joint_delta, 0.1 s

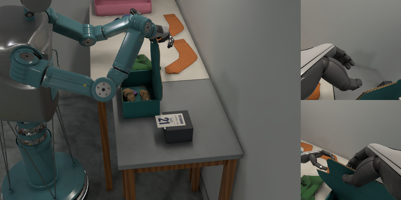R joints 81 16 -32 88 59 -86 51, 609 -32 303, -10 61 -79, 99 17 0, 15, tips 15 31 124, 21 61 126, 4 62 125. L joints 54 22 -17 77 80 -56 34, 666 112 192, -1 -95 -31, -100 1 1, 40, tips 15 -19 124, 21 -74 125, 4 -74 125. Torso joints 235. Base. Camera 387 -1530 1119, 10 79 -60, 99 -13 0

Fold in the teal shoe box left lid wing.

R481491489509484515508495t500504499i500496498m500499500 L500500500500500500500499t500500500i500500500m500500500 B500500500
